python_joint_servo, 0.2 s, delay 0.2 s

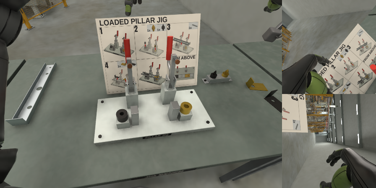R joints 113 53 -96 90 48 -30 5, 684 -268 329, 84 -26 -47, 49 73 47, 51, tips 15 15 124, 23 82 125, 6 80 125, -10 40 66, -21 39 59. L joints 115 26 -72 76 -104 100 -133, 552 125 333, 0 0 -100, -100 0 0, 96, tips 15 12 123, 23 -106 124, 6 -106 125, -10 -40 66, -21 -39 60. Torso joints 329. Base. Head 11 47. Camera 101 14 447, 67 13 -73, 19 -98 0
right.servo_j([1.971, 0.923, -1.674, 1.565, 0.842, -0.519, 0.093])
right.gripper.move(0.051)
right.move_thumb(0.015, 0.015, 0.124)
right.move_index(0.023, 0.082, 0.125)
right.move_middle(0.006, 0.080, 0.125)
right.move_ring(-0.010, 0.040, 0.066)
right.move_little(-0.021, 0.039, 0.059)
left.servo_j([2.006, 0.452, -1.251, 1.328, -1.813, 1.741, -2.317])
left.gripper.move(0.096)
left.move_thumb(0.015, 0.012, 0.123)
left.move_index(0.023, -0.106, 0.124)
left.move_middle(0.006, -0.106, 0.125)
left.move_ring(-0.010, -0.040, 0.066)
left.move_little(-0.021, -0.039, 0.060)
torso.move(0.329)
base.move(0.000, 0.000, 0.000)
head.move(0.192, 0.823)

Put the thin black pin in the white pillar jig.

right.servo_j([1.933, 0.914, -1.717, 1.551, 1.253, -0.767, 0.212])
right.gripper.move(0.043)
right.move_thumb(0.015, 0.019, 0.124)
right.move_index(0.023, 0.079, 0.125)
right.move_middle(0.006, 0.078, 0.125)
right.move_ring(-0.009, 0.040, 0.066)
left.servo_j([2.004, 0.454, -1.252, 1.333, -1.813, 1.740, -2.314])
left.move_middle(0.005, -0.106, 0.125)
torso.move(0.330)
